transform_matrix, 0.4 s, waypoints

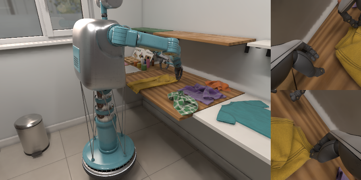R 628 -116 818, -3 -1 -100, 96 29 -3, 0, tips 15 38 124, 21 50 125, 5 48 125. L 636 82 859, 0 0 -100, -96 30 0, 36, tips 15 -21 125, 21 -72 126, 4 -72 126. Base. Camera -348 -1116 1328, 45 79 -41, 87 -50 -2
right matrix: -0.295 0.955 -0.032 0.628 0.956 0.295 -0.010 -0.116 0.000 -0.033 -0.999 0.818; gripper: 0.000; thumb: 0.015 0.038 0.124; index: 0.021 0.050 0.125; middle: 0.005 0.048 0.125
left matrix: -0.296 -0.955 0.003 0.636 -0.955 0.296 -0.002 0.082 0.001 -0.003 -1.000 0.859; gripper: 0.036; thumb: 0.015 -0.021 0.125; index: 0.021 -0.072 0.126; middle: 0.004 -0.072 0.126
base: 0.000 0.000 0.000

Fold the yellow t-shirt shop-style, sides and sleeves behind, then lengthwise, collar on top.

right matrix: -0.294 0.955 -0.032 0.626 0.956 0.294 -0.010 -0.134 0.000 -0.034 -0.999 0.818; thumb: 0.021 0.076 0.104; index: 0.018 0.023 0.111; middle: 0.005 0.035 0.117
left matrix: -0.296 -0.955 0.005 0.636 -0.955 0.296 -0.002 0.082 0.001 -0.005 -1.000 0.859; gripper: 0.037; thumb: 0.015 -0.021 0.124
base: 0.000 -0.001 0.000
